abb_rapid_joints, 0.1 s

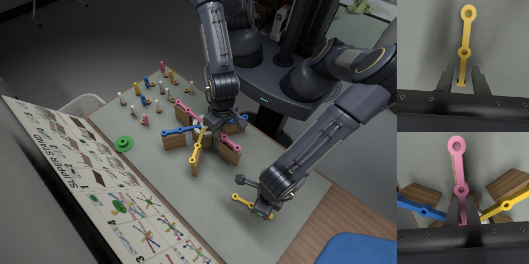R joints -26 52 12 89 -32 55 -30, 446 53 138, 0 0 -100, 100 -6 0, 10. L joints 16 48 4 86 -33 46 -65, 524 306 49, 0 1 -100, -97 -24 0, 30. Torso joints 534. Base. Camera 814 332 817, -39 -41 -83, -70 71 -2
T_ROB_R: MoveAbsJ [-25.7,52.3,12.2,89.5,-32.2,55.3,-30.2], vmax, fine, tool0;
T_ROB_R: g_MoveTo 10.4;
T_ROB_L: MoveAbsJ [15.8,48.4,4.2,86.2,-33.1,45.8,-65.4], vmax, fine, tool0;
T_ROB_L: g_MoveTo 30.4;
Set_torso [534.0];
Set_base [0.0,0.0,0.0];

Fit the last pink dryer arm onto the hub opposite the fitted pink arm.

T_ROB_R: MoveAbsJ [-25.5,52.2,12.2,89.5,-32.2,55.3,-30.4], vmax, fine, tool0;
T_ROB_R: g_MoveTo 0.4;
T_ROB_L: MoveAbsJ [15.7,48.4,4.1,86.3,-33.1,45.7,-65.3], vmax, fine, tool0;
